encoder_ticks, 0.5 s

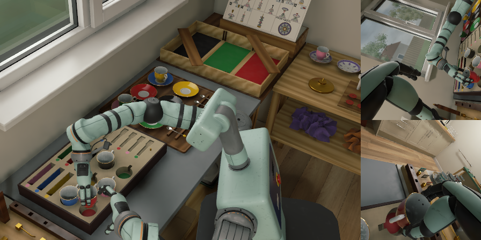R joints 118 27 -68 58 145 -88 -22, 598 100 123, -1 0 -100, -22 97 0, 53, tips 13 7 105, 20 73 106, 5 72 105. L joints 29 88 49 113 143 -81 -5, 471 312 329, 58 -26 -77, -31 81 -50, 81, tips 13 10 103, 18 -89 104, 3 -90 105. Torso joints 71. Camera 241 1026 1259, 7 -77 -64, -99 -15 7
3388,2360,1279,2707,3698,1042,1802,53,13,7,105,20,73,106,5,72,105,2381,3047,2603,3338,3671,1127,1992,81,13,10,103,18,-89,104,3,-90,105,71

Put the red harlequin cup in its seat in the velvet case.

3375,2357,1278,2714,3677,1062,1792,38,14,20,104,19,64,106,5,65,104,2381,3046,2602,3338,3671,1128,1991,81,13,10,103,18,-89,104,3,-89,105,71
